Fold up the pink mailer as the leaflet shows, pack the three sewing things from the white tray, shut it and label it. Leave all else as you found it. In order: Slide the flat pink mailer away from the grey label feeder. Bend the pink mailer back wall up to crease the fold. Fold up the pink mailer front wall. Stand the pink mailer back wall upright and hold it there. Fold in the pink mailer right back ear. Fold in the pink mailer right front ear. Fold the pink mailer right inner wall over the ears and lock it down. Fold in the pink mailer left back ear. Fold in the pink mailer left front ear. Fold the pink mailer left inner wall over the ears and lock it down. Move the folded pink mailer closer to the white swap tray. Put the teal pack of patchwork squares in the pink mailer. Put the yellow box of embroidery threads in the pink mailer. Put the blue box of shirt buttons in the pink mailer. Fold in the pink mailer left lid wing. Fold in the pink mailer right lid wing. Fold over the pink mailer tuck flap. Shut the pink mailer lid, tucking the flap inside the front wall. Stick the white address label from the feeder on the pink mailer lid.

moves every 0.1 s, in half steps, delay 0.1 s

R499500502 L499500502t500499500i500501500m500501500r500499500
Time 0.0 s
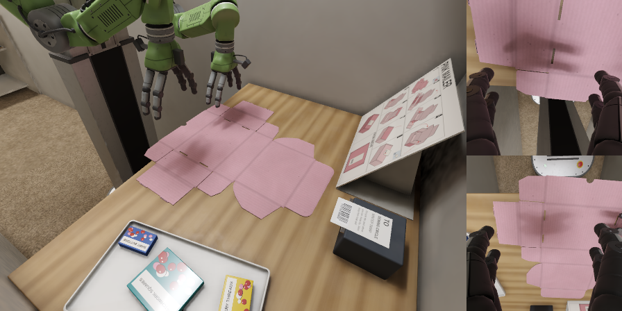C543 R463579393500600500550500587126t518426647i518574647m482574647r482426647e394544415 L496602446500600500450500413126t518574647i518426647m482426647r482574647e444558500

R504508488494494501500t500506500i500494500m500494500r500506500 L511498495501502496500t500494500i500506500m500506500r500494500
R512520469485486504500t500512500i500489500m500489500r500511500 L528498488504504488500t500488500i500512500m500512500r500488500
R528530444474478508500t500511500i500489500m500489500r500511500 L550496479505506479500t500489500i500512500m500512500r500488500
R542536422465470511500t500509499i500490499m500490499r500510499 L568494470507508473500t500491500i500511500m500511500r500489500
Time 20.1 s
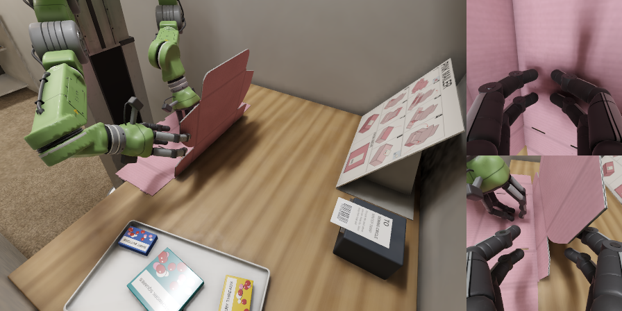C543 R466596370557553563579486440061t519462647i518539647m482537646r482462646e401548400 L476621415536590477423543548016t518516646i518484646m482484646r482516647e443559506

R501506427476502527500
R498504452483502517500
hold
Ri500500501
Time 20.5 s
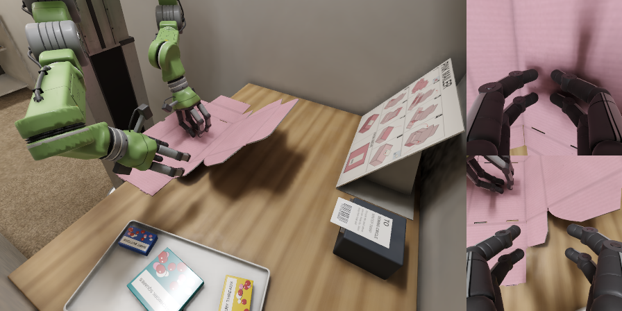C543 R466597356546571554580492441059t519462647i518537646m482538646r482462646e405546392 L475621415536590477423543548016t518516646i518484646m482484646r482516647e443559506

R500498503
hold
hold
R502500501
R503500500
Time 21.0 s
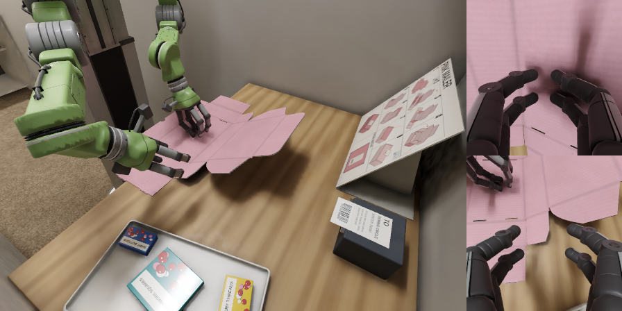C543 R466597356546572553580492441060t519462647i518538647m482538646r482462646e405546392 L475621415536590477423543548016t518516646i518484646m482484646r482516647e443559506

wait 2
Lt501509504
hold
R508498506498500499500 L503504507503500502500t501516503i500494500m500494500r500511501
R521492512494500498500 L508482506504498505500t501520502i500492500m500492500r500514500
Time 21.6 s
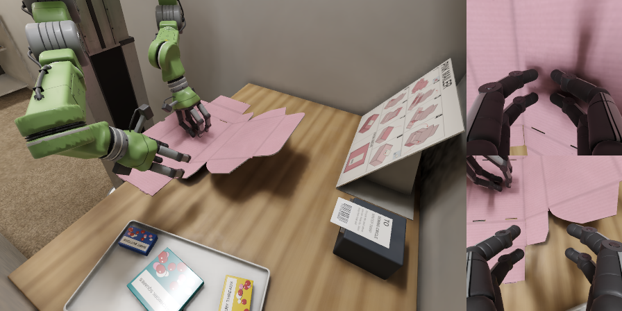C543 R467597356546572553580492441060t519462647i518538647m482538646r482462646e405546392 L475621415536590477423543548015t518515646i518484646m482484646r482516647e443559506

R536484519487500498500 L529462508505496506500t500520501r500514500
R549478528482502497500 L557448509506494509500t500510500r500503499
R556476535484502498500 L579448510506494512500t499494499r500497500
R556478538487502501500 L590456508507494515500t499490499r500495500
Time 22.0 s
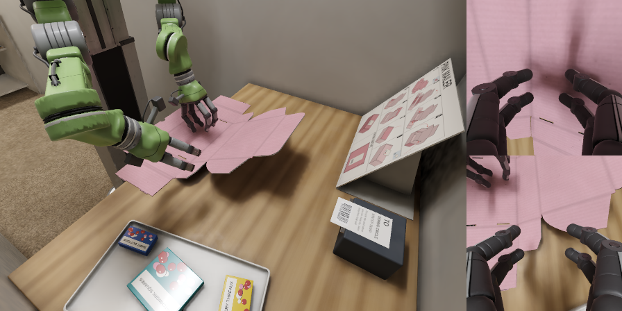C543 R474595359547575547580486441060t519462647i518538647m482538646r482462646e406547396 L482614416531593481420537547043t519535648i518477646m482477646r482530647e443557503

R554482541489500505500 L594462506508492513500t499491499r500496500
R551490549490500507500 L597464506508492513500
R545498554489500509500 L597464506508494513500
R538502560487500511500 L596464507506494512500
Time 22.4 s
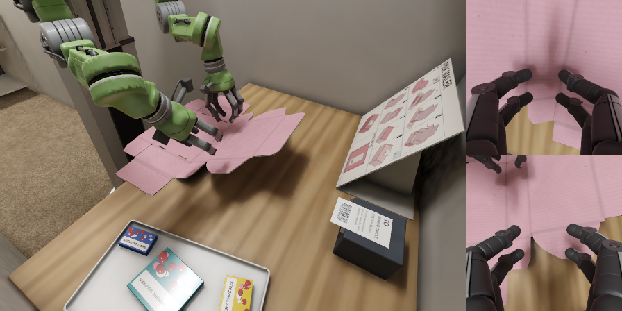C543 R486591367544580539580484443060t519462647i518538647m482538646r482462646e407547401 L502606418522597487414526544033t518525647i518476646m482476646r482525647e449554492

R535506565486498512500 L596462507506492512500
R534510566483496513500 L596464510508492513500
R532510565481496513500 L596464507508494513500
R529512565478494514500 L597464506506494512500
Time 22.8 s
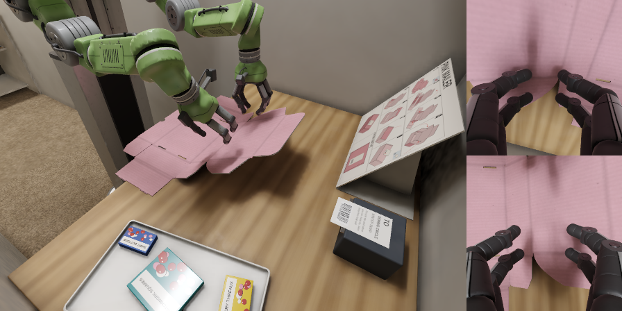C543 R494593380536588531582485445060t519462647i518538647m482538646r482462646e409548405 L522599419512599493410514541033t518525647i518476646m482476646r482524647e463547480

R526516566473494510500 L593464505505494511500
R521520567469494505500 L584468506506494509500
R513526568467494501500 L570472506504494508500
R504530567468492497500 L551476505504496505500
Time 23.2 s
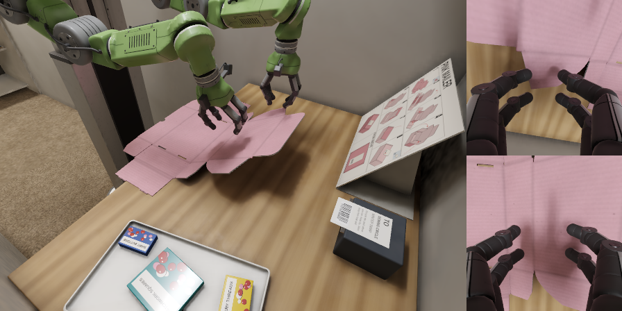C543 R500598395528595511586480453060t519462647i518538647m482538646r482462646e409550412 L544592420502600499407502537033t518525647i518476646m482476646r482524647e484535469

R498536565468492489500e485510514 L529484504e533486485
R493540561467494484500e479502512 L512492501500500500500e515500493
R488540558471496479500
R485538551476496475500
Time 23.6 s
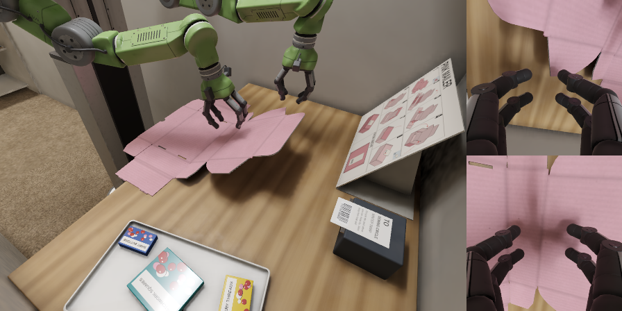C543 R501604406533594493587467462060t519462647i518538647m482538646r482462646e403551415 L550589421500600500407500536033t518525647i518476646m482476646r482524647e488533467

R488532541483498476500
R492524531489498475500
R496514519494498481500
R497506508
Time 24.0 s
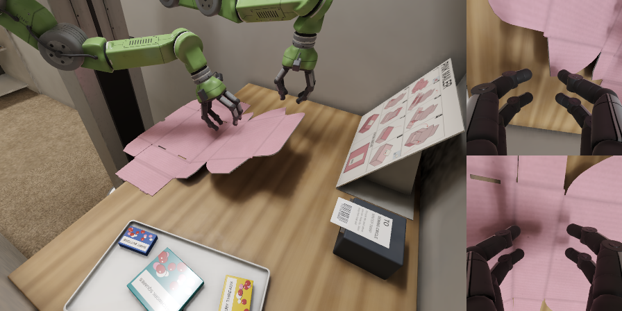C543 R499611415549585481579447470060t519462647i518538647m482538646r482462646e392555415 L550589421500600500407500536033t518525647i518476646m482476646r482524647e488533467

hold
R497500500
hold
hold
Re497532500
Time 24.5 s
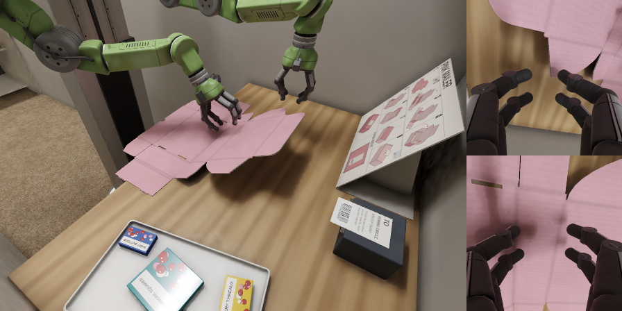C543 R499612416552583480578444471060t519462647i518538647m482538646r482462646e390556415 L550589421500600500407500536033t518525647i518476646m482476646r482524647e488533467

R497500500
R497498500
hold
hold
hold
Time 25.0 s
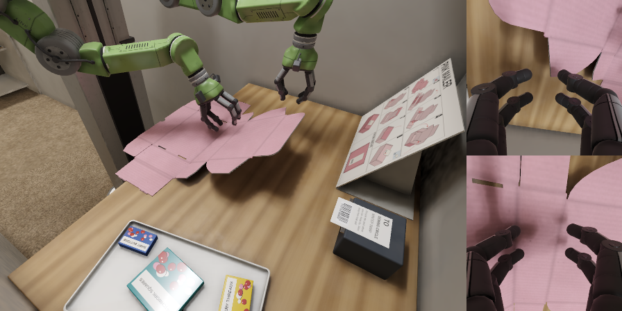C543 R498612416552583480578444471060t519462647i518538647m482538646r482462646e390558415 L550589421500600500407500536033t518525647i518476646m482476646r482524647e488533467

B497500499
B488499495
B474498489
B461497483
R486494505500502497500 B450497478
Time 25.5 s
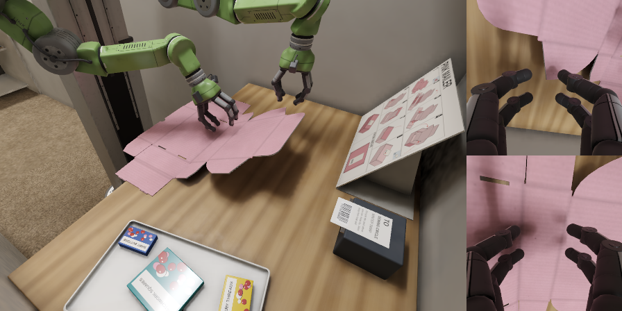C543 R494613416551584480578445469060t519462647i518538647m482538646r482462646e384558417 L546590420499600500407499538033t518525647i518476646m482476646r482524647e483533468

B442496475
B437496473
B437496473
B439497473
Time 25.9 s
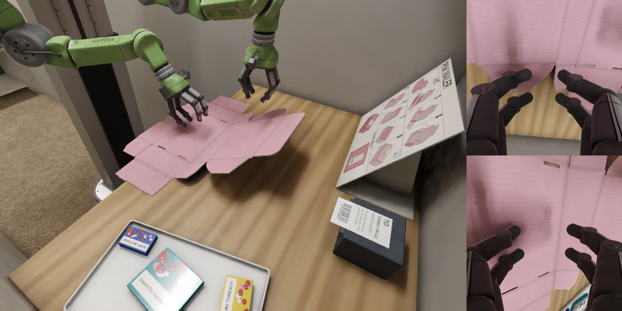C543 R464612422550583475574444463060t519462647i518538647m482538646r482462646e352558433 L515589422500600500411500545033t518525647i518476646m482476646r482524647e456533475

B444497475
B452497479
B463497484
B475498489
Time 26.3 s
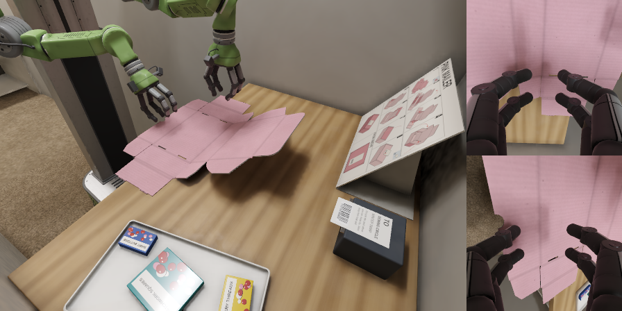C543 R443612428548583472571444458060t519462647i518538647m482538646r482462646e336558443 L494589424500600500414500551033t518525647i518476646m482476646r482524647e441533479

B488499494
hold
hold
hold
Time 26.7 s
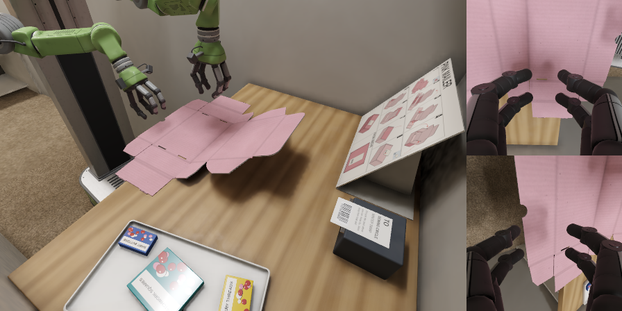C543 R435611430548583471570444456060t519462647i518538647m482538646r482462646e329558448 L486588425500600500415501552033t518525647i518476646m482476646r482524647e435533482

hold
hold
hold
hold
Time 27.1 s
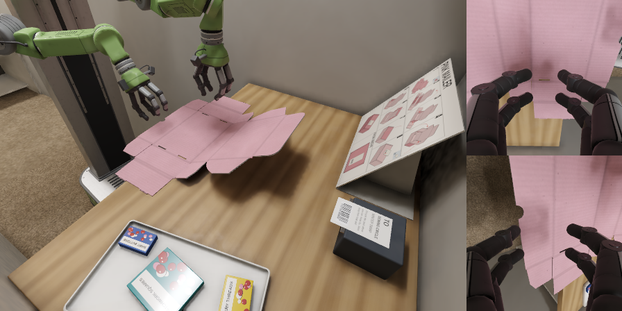C543 R436612429548583471570444456060t519462647i518538647m482538646r482462646e329558447 L488589425500600500415500552033t518525647i518476646m482476646r482524647e435533482

L500500500
hold
hold
R500522503 L499518502
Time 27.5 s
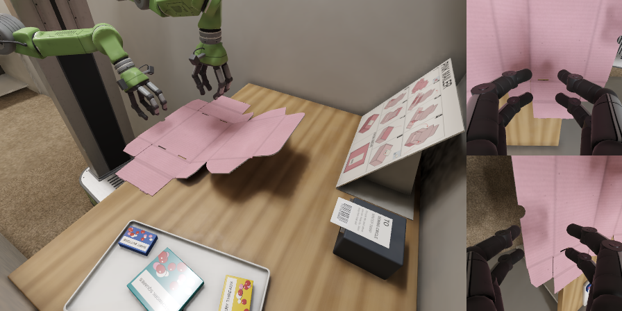C543 R436612429548583471571444456060t519462647i518538647m482538646r482462646e329558448 L487589425500600500415500552033t518525647i518476646m482476646r482524647e435533482

R502546504 L498540503
R505558504 L500564503
R506554502500498500500 L503578502
R503534500 L506586502
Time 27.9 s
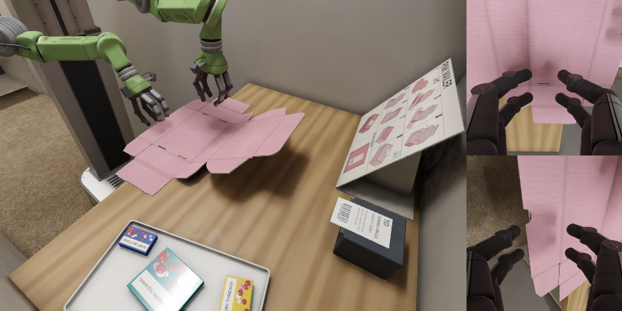C543 R437620430548583471570444456060t519462647i518538647m482538646r482462646e330560447 L487597425500600500415500552033t518525647i518476646m482476646r482524647e435536482

R500512500 L504582501
L502564501
L499542502
L499518502
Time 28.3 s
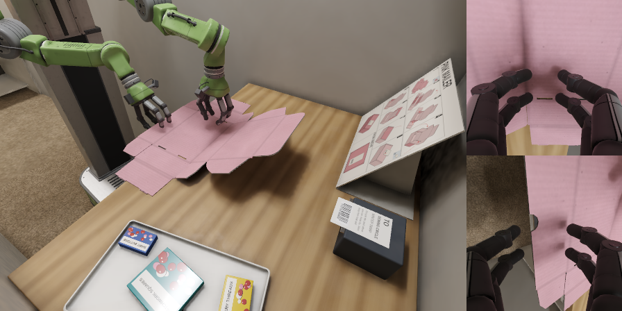C543 R438625429548583471571444457060t519462647i518538647m482538646r482462646e331561448 L489614425499600500415499552033t518525647i518476646m482476646r482524647e436542481

hold
R499498502 L499498502
hold
hold
hold
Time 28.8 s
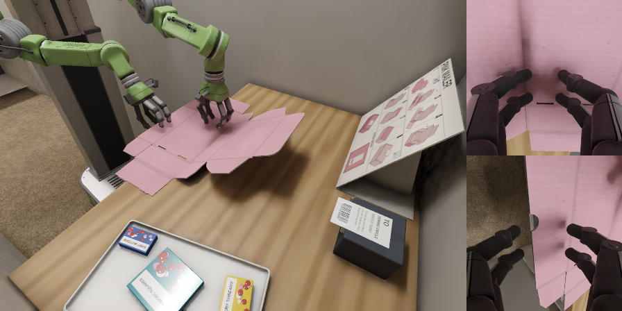C543 R438624430548583471571444457060t519462647i518538647m482538646r482462646e331561448 L489617425500600500415500552033t518525647i518476646m482476646r482524647e436543481

R490500503500502500500 L494508501
R485498504 L490518500
L489522502
R500498500 L490520500500502500500
R526498484 L492522501
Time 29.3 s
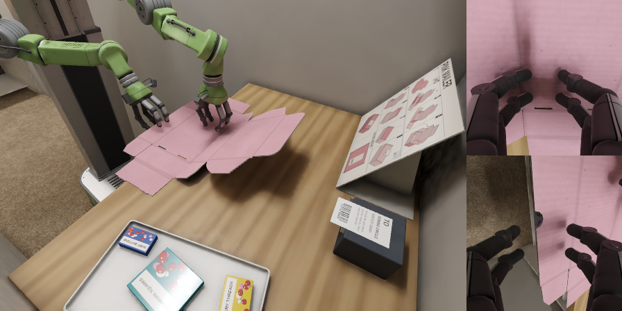C543 R436624430547583471571444456060t519462647i518538647m482538646r482462646e330561447 L487620425500600500415500552033t518525647i518476646m482476646r482524647e436544481

R547494472 L494520501
R536482477 L496520502
R513468492 L493526503
R508456496t500502500 L492528504t501499500
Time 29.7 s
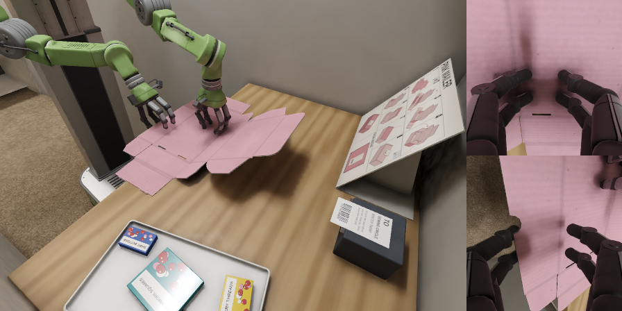C543 R442623426547583471571444456061t519460647i518538647m482538646r482462646e336561447 L487623425500600500415500553033t518525647i518476646m482477646r482525646e436545481

R512452494 Lt501499500m500499501
R517450487504500498500t500504499i500495499m500496500r500505500 Lt500497500i500504500m500503500r500497500
R522452484508500496500t500508499i500490498m500490499r500511499 Lt500494498i500509498m500509498r500492498
R527456480513502492500t500512498i500485497m500485498r500517497 Lt500492498i500512497m500512497r500488497
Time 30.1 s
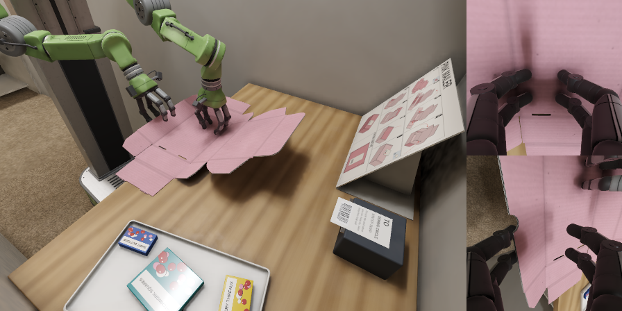C543 R444614425548583471570444456062t519459647i518537647m482537646r482461647e337559447 L487623425500600500415500553033t518524646i518476646m482476646r482524646e436545480

R532462476517502490500t500508499i500490499m500490499r500514498
R538472471518500488500t500508499r500511498 Li500505499m500505499r500495499
R542480469518500488500r500507500 Lt500501501i500498501m500499501r500501501
R541492470518500488500t500503500i500501501m500501501r500504500 Lt500504502i500495502m500496502r500504502
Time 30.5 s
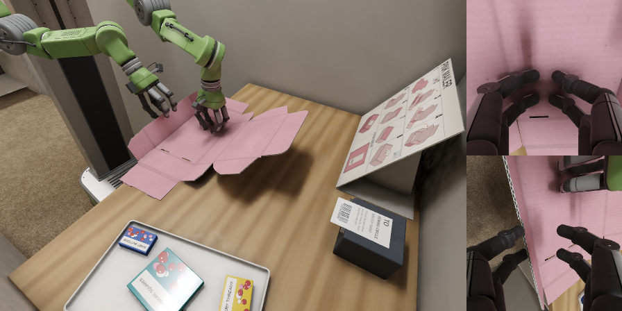C543 R450607420553582480566445450041t518467646i518524645m482524645r482470646e341558446 L486623424500600499415500553014t518516643i518486643m482486643r482514643e436545480

R538500471518500488500t500501500i500503501m500503501r500502500 Li500494502m500494502r500506502
R535510471518500488500i500504501m500504501r500501500 Lt500505503i500493503m500493503r500507503
R531516473518500488500t500499500 Lt500506503i500493503
R522514484513500492500i500503500r500501500 Li500492503m500492503r500508503
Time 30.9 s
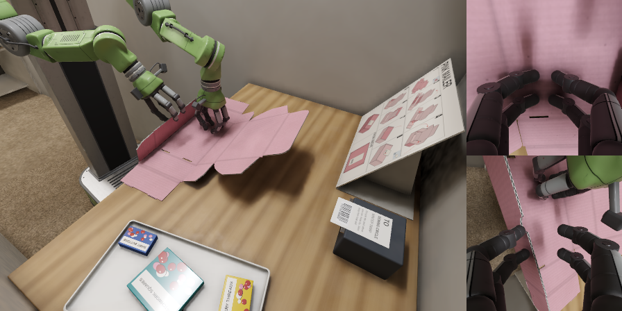C543 R458605414560579491562447442041t518468646i518526646m482527646r482471646e347558443 L486623424500600499415501553014t518516643i518486643m482486643r482514643e436545480

R510514493t500496501i500509501m500508501r500493501 Lt500507503
Rt500494501i500511501m500510501r500489501 Lr500508503
R502510501r500488501
Ri500504500r500491501
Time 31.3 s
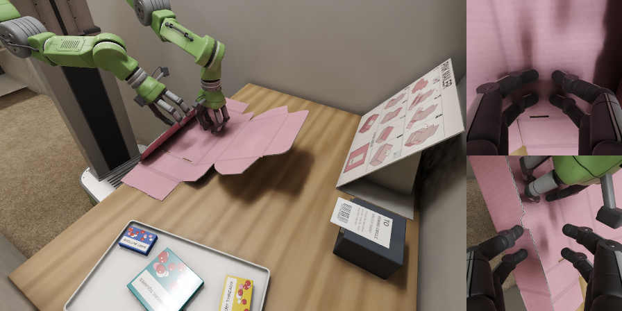C543 R461607412563578495560448439053t519465647i518534647m482533647r482465646e349558442 L486623424500600499415501553016t518517644i518485644m482485644r482515644e436545481

R502510501 Li500493502
Rr500499500 Lm500493502
R499506502r500501500 L496522509500500503500
R493496507495500504500r500503500 L497520510489500509500
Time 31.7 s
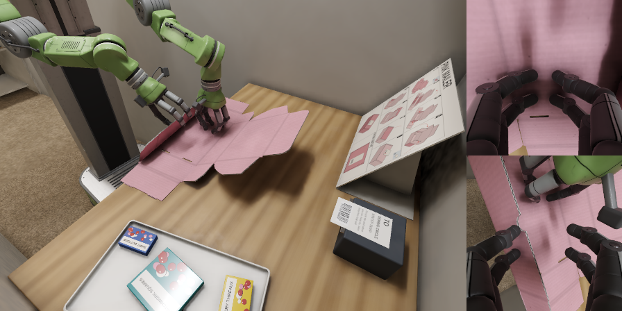C543 R461607412563578496560448439060t519462647i518538647m482538647r482457647e350558442 L486623424500600499415501553017t518517644i518484644m482484644r482515644e436545481

R488486513488500506500r500503500 L499518514477500515500
R486472517487500508500r500504500 L498516516470500521500m500493503r500507503
R486462517487500508500r500503500 L500514517469500522500t500502501i500497501m500492504r500509504
R483456517488500506500t500503500r500503500 L499514514468500524500m500490504r500511504
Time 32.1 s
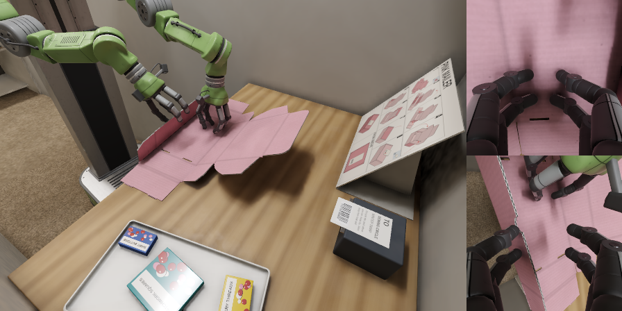C543 R458603414560580490562446443061t519460647i518538647m482538647r482459647e347557443 L487622425490598482415501553029t518523646i518478646m482483643r482515643e437547488

R479462515490500510500 L499514514468500524500t500501500m500489505r500513505
R494482491496500519500t500501500r500504500 L498514513468500524500m500487505r500515505
R513506465503498527500r500502500 L499514512470500521500m500485505r500516506
R524528460507496532500t500499500 L497516508481500513500m500484505r500517505
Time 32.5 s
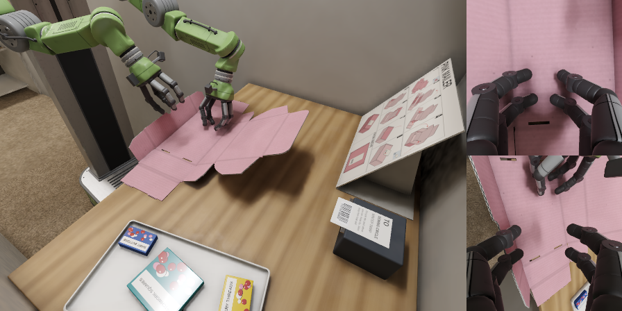C543 R455597415553583486567448446059t519463647i518538647m482538647r482462647e348554444 L487621426478590462415501553032t518524647i518476647m482483644r482516644e440548493

R525544469507496535500r500499500 Lm500483505r500518505
R522550479507498535500 Lm500483504r500519505
R521552488508498533500 Lm500482504r500520505
R520554492508496533500 Lm500482504r500520505
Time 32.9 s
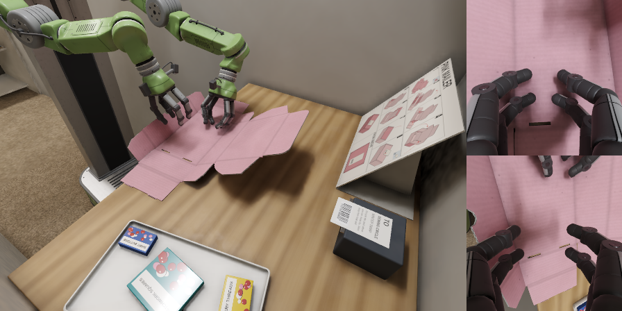C543 R460605408532594492578469446060t519462647i518538647m482538647r482462647e366549437 L488620426474585455415502552032t518524647i518476647m482480645r482519645e441549495

R522556494508496533500 Lm500483504r500521505
R523554492507498532500 Lm500484503r500522504
R522550494506498529500 Lm500484503r500522504
R512536497504498518500e562482483 Lr500523504e500504500
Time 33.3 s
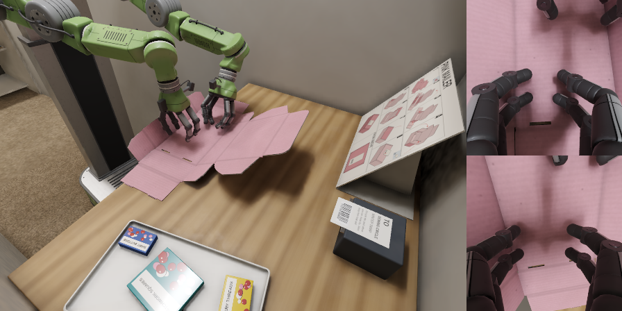C543 R463618407508600498584492446060t519462647i518538647m482538647r482462647e386541431 L488620426474585455415502552032t518524647i518476647m482476647r482521646e441549495

R502524501e518510496 Le500502500
R493520503 Lr500522504
R489526505 L486520505501500506500m500488502
Ri500501500m500501500 L495502506500494507500m500491502r500521503
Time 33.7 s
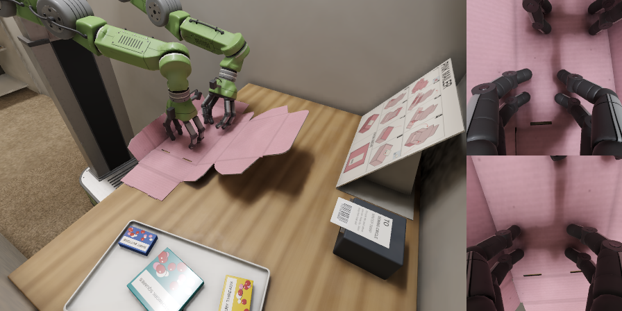C543 R465622407500600499585499447059t519462647i518538647m482538647r482462646e394540429 L488620426474585455415502553032t518524647i518476647m482471648r482524647e441548495

R492526504t500499500 L507480510499488509500m500495501
L536460526497478510500m500499500r500512501
L564446544496472512500m500508498r500490498
R489526505 L578458559497470515500m500511498r500483497
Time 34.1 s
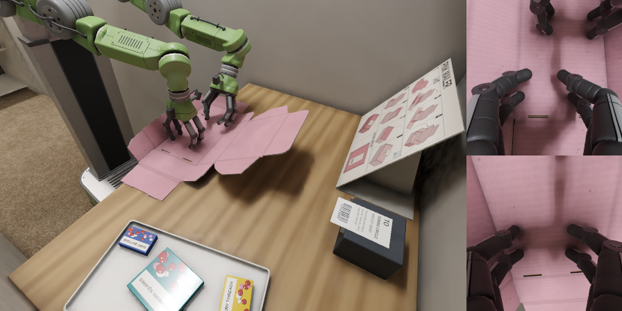C543 R465623407500600500585500447060t519462647i518537646m482537646r482462646e394540429 L491616429474583452411498545032t518524647i518476647m482464649r482543650e442547497

Ri500501501 L586472565497470515500m500510498r500483497
L588484566498468513500
L590486563498468513500
Rm500501501r500499502 L580506553499472512500
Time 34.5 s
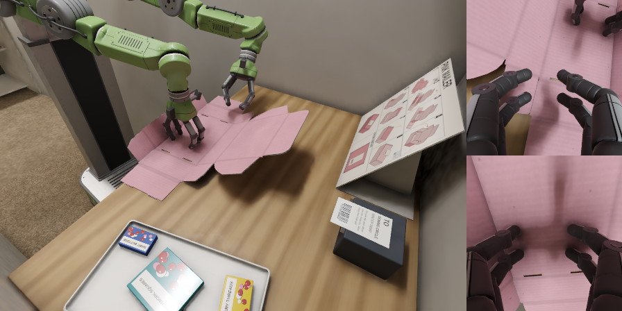C543 R465623407500600499585499447060t519462646i518538646m482538646r482462646e394540429 L509609442477579444403489524032t518524647i518476647m482475647r482526647e453541503

L565526540499474509500
L538540520500478507500
Ri500501502m500501501 L518542503499484504500
L504528495
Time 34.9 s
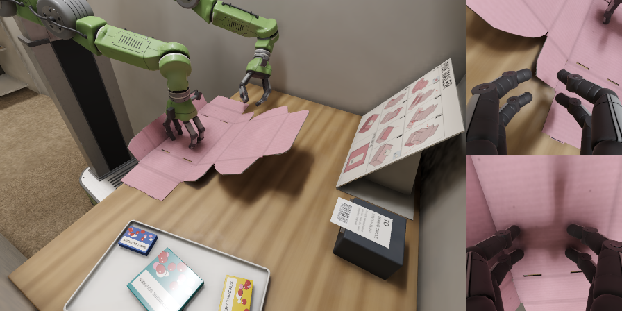C543 R465623407500600499585500447060t519462647i518538646m482538646r482462646e394540429 L523613451481577438402480505032t518524647i518476647m482476647r482525647e465536506

L500512497
Rt500501500i500502501m500502501r500499502
Ri500502501
hold
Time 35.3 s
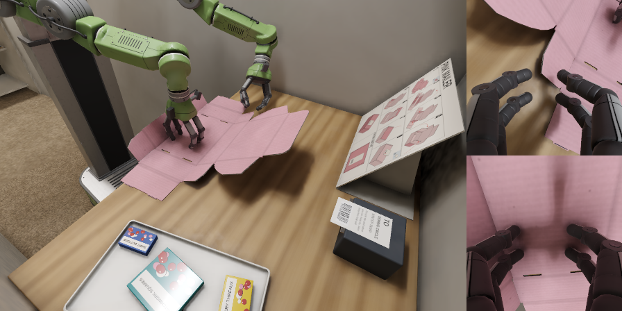C543 R465622407501600499585499447060t519462647i518537647m482538647r482462646e393540429 L523616450483576438402480502032t518524647i518476647m482476647r482525647e466536506

Ri500502501r500498502
L499500494
L500500493
hold
Rm500502500
